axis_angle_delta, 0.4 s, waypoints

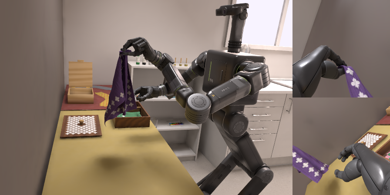R 472 -59 241, 65 71 -26, 74 -68 0, 32, tips 15 24 124, 23 71 125, 7 70 125, -10 40 66, -21 39 59. L 580 84 491, 91 34 -24, -22 -9 -97, 0, tips 14 -36 125, 23 -49 125, 8 -49 126, -10 -43 56, -22 -41 51. Base. Camera 755 1088 587, -26 -92 -28, -96 25 7

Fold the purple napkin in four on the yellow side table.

right position: -0.2 5.2 -2.3; rotation: 0.02 0.02 -1.00 6.4; gripper: 3.4; thumb: 0.0 -0.2 0.0; index: 0.0 0.0 0.1; middle: 0.0 0.1 0.1; ring: 0.0 0.0 0.1; little: 0.0 0.0 0.1
left position: 2.0 2.1 -0.1; rotation: 0.00 0.00 1.00 22.0; thumb: 0.3 -2.2 -0.8; index: -0.3 1.0 -0.4; middle: -0.2 0.9 -0.5; ring: 0.0 0.0 0.0; little: 0.0 0.0 0.0
